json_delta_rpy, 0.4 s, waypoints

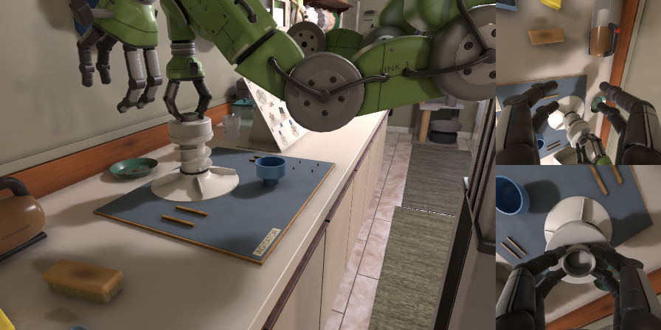R 587 -20 1122, 1 0 -100, 58 82 0, 35, tips 19 -26 146, 18 25 146, -18 26 146, -18 -25 147. L 490 288 1232, 47 0 -88, 88 0 47, 62, tips 19 39 146, 18 -39 146, -18 -39 146, -18 39 147. Base. Camera 50 659 1299, 44 -82 -36, -89 -46 -3

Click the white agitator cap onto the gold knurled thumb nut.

{"right": {"position": {"x": -0.1, "y": -0.1, "z": -0.4}, "grip": 0.34, "thumb": {"thumb_x": 0.0, "thumb_y": -3.7, "thumb_z": 0.0}, "index": {"index_x": 0.0, "index_y": 5.2, "index_z": 0.0}, "middle": {"middle_x": 0.0, "middle_y": 3.8, "middle_z": 0.1}, "ring": {"ring_x": 0.0, "ring_y": -5.0, "ring_z": 0.0}}, "left": {"position": {"x": 0.2, "y": -0.1, "z": -0.2}, "thumb": {"thumb_x": 0.0, "thumb_y": -0.2, "thumb_z": 0.0}, "index": {"index_x": 0.0, "index_y": -0.7, "index_z": 0.5}, "ring": {"ring_x": 0.0, "ring_y": 0.1, "ring_z": 0.0}}, "base": {"forward": 0.1, "left": 0.0, "turn_left": 0.0}}
